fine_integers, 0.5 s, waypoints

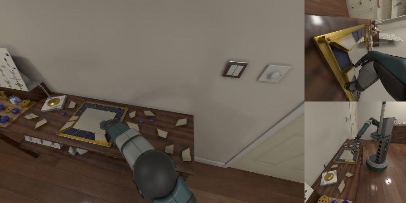R 5 758 829, 44 39 -81, -71 71 -5, 37, tips 15 12 124, 15 84 125, 6 43 74. Base. Head 57 46. Camera -16 240 1514, 38 59 -72, 84 -54 0
502,75792,82913,-9851,23309,2605,3704,1535,1174,12448,1501,8406,12536,645,4349,7388,0,0,0,10002,7980

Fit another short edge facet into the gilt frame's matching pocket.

1012,75680,85043,-9619,23587,2424,4009,1539,973,12448,1681,8547,12545,646,4365,7394,-5,0,6,9991,7984
